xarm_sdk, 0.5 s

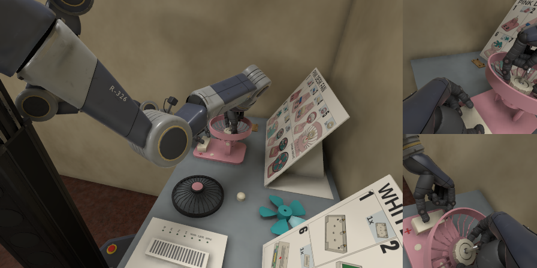R 493 126 104, 0 0 -100, 1 100 0, 25, tips 15 18 125, 15 73 125, 7 44 75, -10 41 66, -22 39 59. L 409 183 46, 52 -49 -70, -70 -71 -2, 19, tips 19 -24 124, 17 -71 125, 6 -44 73, -9 -40 64, -21 -40 58. Base. Camera 263 -472 490, 17 83 -54, 97 -22 -3
right.set_servo_cartesian([493.4, 126.1, 104.4, 180.0, 0.2, 179.6])
right.set_gripper_position(224)
right.move_thumb(15.3, 18.3, 124.6)
right.move_index(15.1, 73.4, 125.4)
right.move_middle(6.6, 44.0, 74.7)
right.move_ring(-10.3, 40.5, 65.8)
right.move_little(-21.6, 38.6, 59.3)
left.set_servo_cartesian([409.1, 183.5, 45.7, -178.4, -45.7, -45.6])
left.set_gripper_position(164)
left.move_thumb(19.3, -23.7, 123.8)
left.move_index(17.4, -70.8, 124.9)
left.move_middle(6.4, -43.7, 72.7)
left.move_ring(-9.4, -40.0, 64.4)
left.move_little(-20.8, -39.8, 57.9)
base.move(0.0, 0.0, 0.0)

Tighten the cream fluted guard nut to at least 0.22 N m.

right.set_servo_cartesian([494.2, 126.2, 103.2, 180.3, -0.3, 162.5])
right.set_gripper_position(76)
right.move_thumb(15.3, 25.4, 123.5)
right.move_index(16.0, 67.0, 124.1)
right.move_middle(6.6, 44.1, 69.0)
right.move_ring(-10.3, 40.6, 60.7)
right.move_little(-20.4, 39.9, 55.8)
left.set_servo_cartesian([405.8, 180.2, 34.9, -180.1, -44.9, -44.7])
left.set_gripper_position(210)
left.move_thumb(15.3, -19.7, 124.3)
left.move_index(15.4, -73.4, 125.4)
left.move_middle(6.5, -43.8, 72.0)
left.move_ring(-9.5, -39.9, 64.4)
left.move_little(-20.5, -39.8, 58.0)
